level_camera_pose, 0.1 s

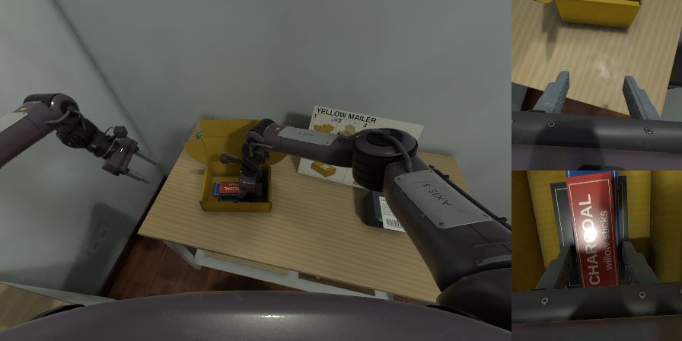R -51 677 403, -26 97 0, 1 0 100, 59. L -343 563 398, 57 82 0, -1 0 -100, 64. Base. Head 0 54. Camera 718, 0 82 58, 100 0 0
R487669351474597500501500600059 L414641349557582500499500400064 B500500500 E500500

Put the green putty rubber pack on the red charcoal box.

hold
